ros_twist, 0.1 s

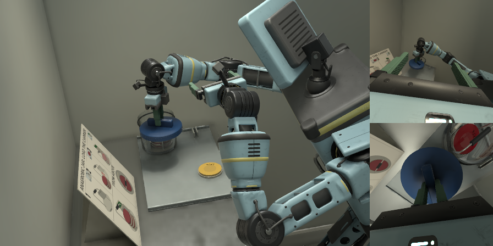R 608 -374 204, 0 -1 -100, -39 -92 0, 20. L 427 19 512, 26 -96 -7, -96 -27 7, 110. Base. Camera 526 1376 1098, -1 -89 -46, -99 6 -10

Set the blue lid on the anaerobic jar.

right_twist: {linear: {x: -0.064, y: -0.185, z: -0.002}, angular: {x: -0.05, y: 0.03, z: 1.05}}
right_gripper: {position: 0.010}
left_twist: {linear: {x: 0.000, y: 0.000, z: 0.000}, angular: {x: 0.00, y: 0.00, z: 0.00}}
left_gripper: {position: 0.110}
cmd_vel: {linear: {x: 0.000, y: 0.000}, angular: {z: 0.00}}
